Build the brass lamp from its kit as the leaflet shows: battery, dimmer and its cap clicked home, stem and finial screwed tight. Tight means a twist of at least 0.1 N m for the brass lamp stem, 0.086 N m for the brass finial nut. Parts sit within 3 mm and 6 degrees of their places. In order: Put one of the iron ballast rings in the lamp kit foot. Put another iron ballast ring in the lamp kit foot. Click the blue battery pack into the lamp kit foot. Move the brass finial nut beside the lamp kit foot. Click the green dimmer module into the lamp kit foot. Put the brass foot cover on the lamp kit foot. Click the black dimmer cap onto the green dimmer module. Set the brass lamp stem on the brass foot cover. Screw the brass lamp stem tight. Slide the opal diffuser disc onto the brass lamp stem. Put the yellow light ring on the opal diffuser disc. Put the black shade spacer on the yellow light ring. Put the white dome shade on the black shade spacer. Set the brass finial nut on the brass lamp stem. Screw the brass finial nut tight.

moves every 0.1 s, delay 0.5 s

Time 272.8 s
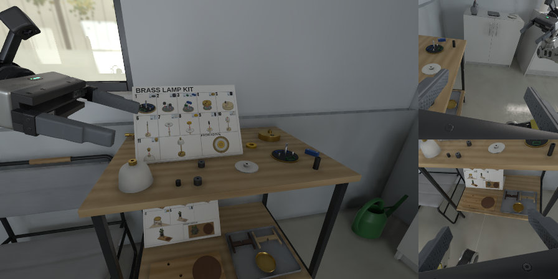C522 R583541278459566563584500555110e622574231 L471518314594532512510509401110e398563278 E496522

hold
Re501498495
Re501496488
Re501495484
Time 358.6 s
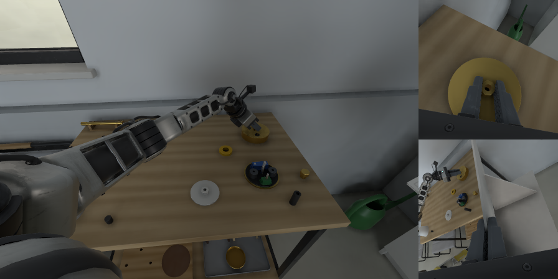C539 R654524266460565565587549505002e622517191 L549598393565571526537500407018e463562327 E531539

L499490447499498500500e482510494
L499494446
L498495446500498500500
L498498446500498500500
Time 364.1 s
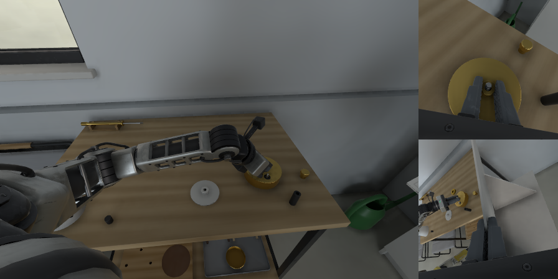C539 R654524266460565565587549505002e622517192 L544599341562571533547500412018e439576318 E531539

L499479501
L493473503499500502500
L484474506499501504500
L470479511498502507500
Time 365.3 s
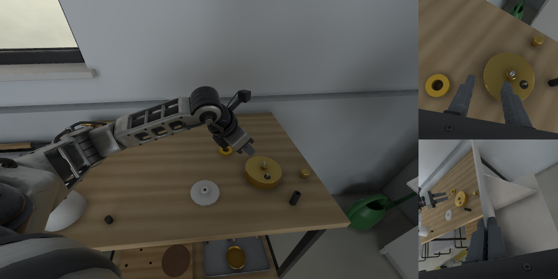C539 R654524266460565565587549506002e622517191 L524585349551581529544505410038e426561322 E531539

L447499520499503512500
L447499520499503512500
L447500520499502512500
L447501520500502512500
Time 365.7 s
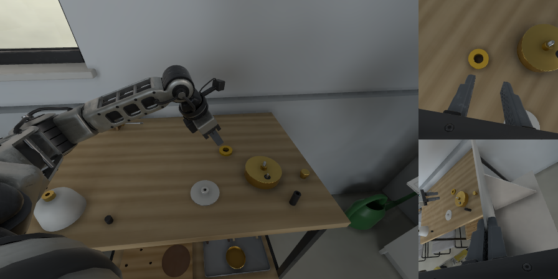C539 R654524266460565565587549505002e622517192 L501584357537589525540509409038e415552318 E531539

L447501520500502512500
L447502520500502512500
L446502520500502512500
L446503520501502512500
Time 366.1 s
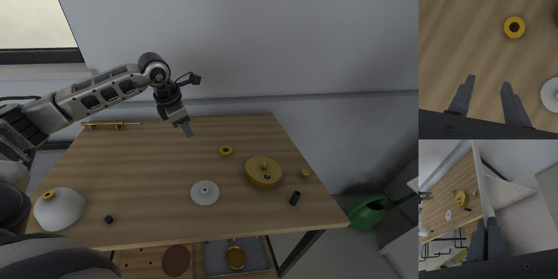C539 R654524266460565565587549505002e622517192 L482583365524594522534513407038e409547315 E531539

L447504520501502512500
L447505520501503512500
L447505520501503512500
L447505520501502512500
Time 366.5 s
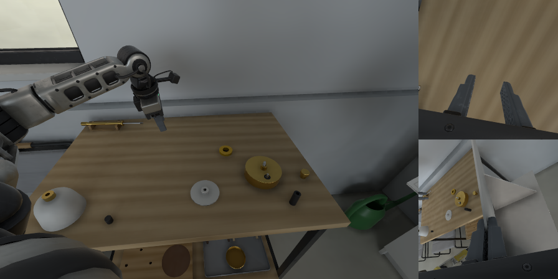C539 R654524266460565565587549505002e622517191 L456584374506597521528519406038e403542311 E531539

L448505520501502511500
L448506521502502511500
L448507521502502512500
L450508520502502512500
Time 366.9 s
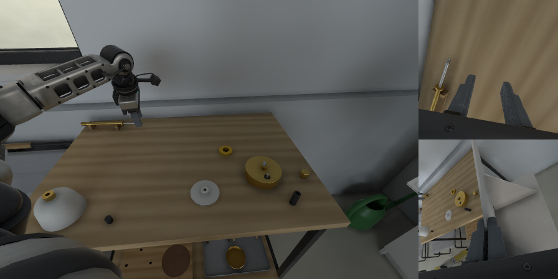C539 R654524266460565565587549505002e622517191 L437585382492597522522523405038e401541310 E531539

L452508520502503511500
L457509518503502510500
L463510515503502509500
L472511512502502507500
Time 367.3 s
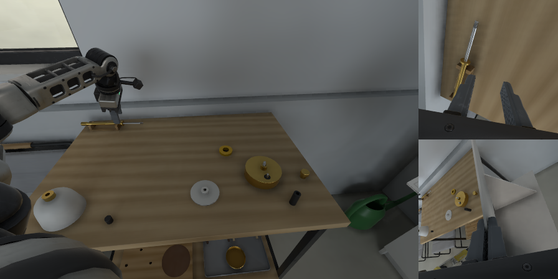C539 R654524266460565565587549505002e622517191 L414587390477594524514528405038e401540310 E531539

L481511509502501505500
L490508506502501503500
L497504502501500502500
L500501500
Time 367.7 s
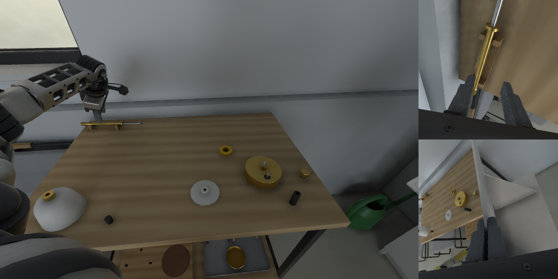C539 R654524266460565565587549505002e622517191 L391592399462588528506532405038e404543312 E531539

L501500500500500500500
hold
L500500500500500500485
L501506503
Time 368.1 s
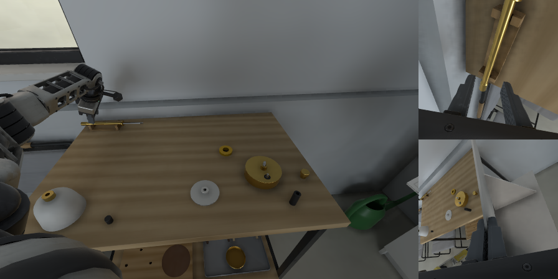C539 R654524266460565565587549505002e622517191 L384595402457585530502534406038e406545314 E531539

L502514506500500499500
L502519508
L501519507
L501516506
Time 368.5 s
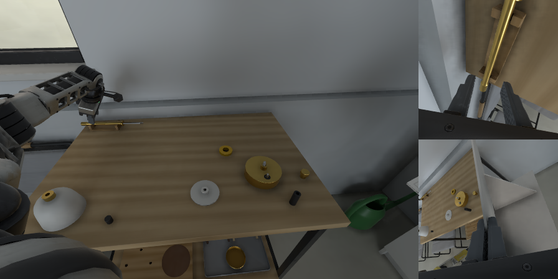C539 R654524266460565565587549505002e622517192 L384595402457585530502534406033e406545314 E531539

L500512505
L500507503
L500503501
hold
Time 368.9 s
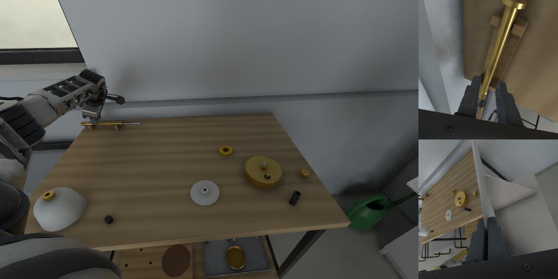C539 R654524266460565565587549505002e622517191 L385600404457585530502534406023e409547316 E531539

L499500499500500500477
hold
L500500500
hold
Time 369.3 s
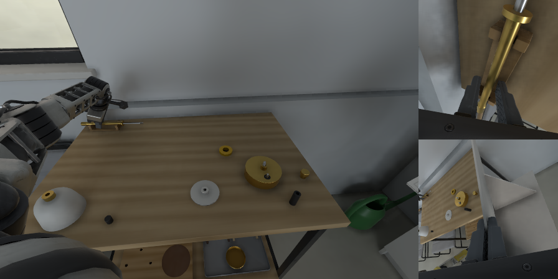C539 R654524266460565565587549505002e622517191 L385606406457585530502534406023e413549318 E531539

hold
hold
L500499500
L500490500
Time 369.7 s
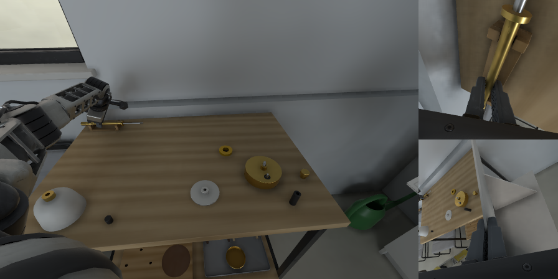C539 R654524266460565565587549505002e622517192 L385606406457585530502534406011e413549318 E531539

L500478500
L508467501500500495500
L519461502499500490500
L531462503498499487500
L542468504498499486500
L550474505499499485500
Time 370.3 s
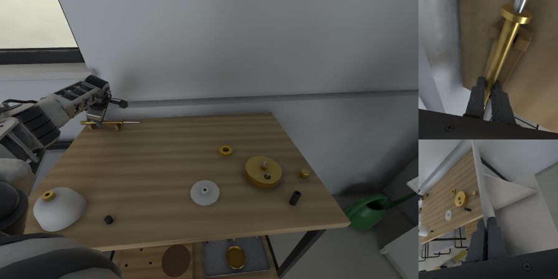C539 R654524266460565565587549505002e622517191 L385601406457585530502534406011e412548318 E531539

L553478505499498485500
L555482505498499485500
L556484506498499485500
L556486505499499485500
